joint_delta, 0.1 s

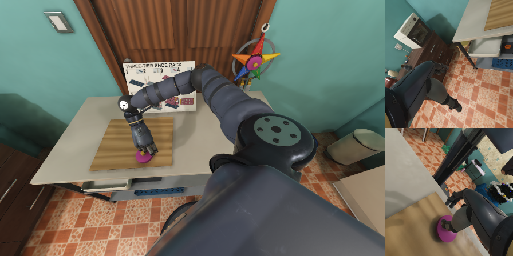R joints 80 36 -100 86 -62 87 67, 440 -160 86, -1 0 -100, -93 37 1, 41, tips 14 19 124, 24 74 125, 6 74 125, -10 40 66, -21 39 60. L joints -26 43 43 144 57 -91 15, 333 382 189, 0 0 -100, -100 0 0, 96, tips 15 12 123, 21 -106 124, 4 -106 125, -13 -107 122, -28 -104 102. Torso joints 681. Base. Head -49 52. Camera 99 -57 625, 40 -46 -79, -76 -65 0

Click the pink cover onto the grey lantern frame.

R491443512426512485522500t500500500i500500500m500500500r500500499l500500500 L500500500500500500500500 B500500500
